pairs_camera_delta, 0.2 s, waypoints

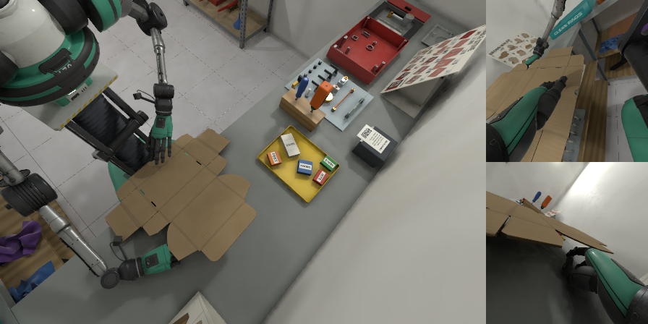R -218 303 802, 51 11 85, 77 -49 -40, 0, tips 32 78 95, 28 110 121, 5 41 64, -9 38 59, -22 38 54. L -338 -79 952, -8 51 86, 12 -85 51, 28, tips 55 -104 74, 26 -141 101, 4 -153 101, -18 -144 98, -39 -120 89. Base. Camera 1673, 6 -38 -92

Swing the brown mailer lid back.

R: position x=+0 y=+0 z=+0 thumb thumb_x=+0 thumb_y=+0 thumb_z=+0 index index_x=+0 index_y=+0 index_z=+0 middle middle_x=+0 middle_y=+0 middle_z=+0 ring ring_x=+0 ring_y=+0 ring_z=+0 little little_x=+0 little_y=+0 little_z=+0 | L: position x=+18 y=+20 z=-31 rotation rx=+0.1 ry=+0.0 rz=+0.0 grip=+1 thumb thumb_x=+0 thumb_y=+0 thumb_z=+0 index index_x=+1 index_y=-2 index_z=-3 middle middle_x=+0 middle_y=+0 middle_z=+1 ring ring_x=+0 ring_y=-1 ring_z=+0 little little_x=+0 little_y=-2 little_z=-3 | base forward=+0 left=+0 turn_left=+0.0
